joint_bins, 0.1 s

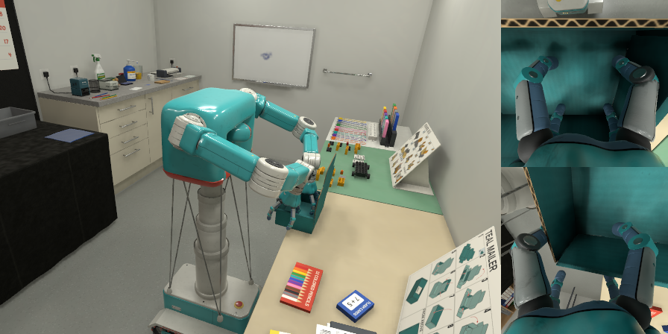R joints 76 31 -87 98 91 -81 129, 347 -91 823, -25 -8 -97, 65 -75 -11, 101, tips 0 -57 124, 57 0 123, 0 57 123, -56 0 123. L joints 64 31 -76 96 68 -82 29, 408 86 795, 0 -1 -100, -66 75 -1, 100, tips 0 57 123, 55 0 124, 0 -57 123, -56 0 123. Torso joints 446. Base. Camera 544 -1134 1511, -28 87 -41, 94 33 5

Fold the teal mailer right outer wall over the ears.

128 128 128 128 128 128 128 201 128 128 128 128 128 128 128 128 128 128 128 128 128 128 128 128 128 128 128 209 128 128 128 128 128 128 128 128 128 127 128 128 128 128 128 128
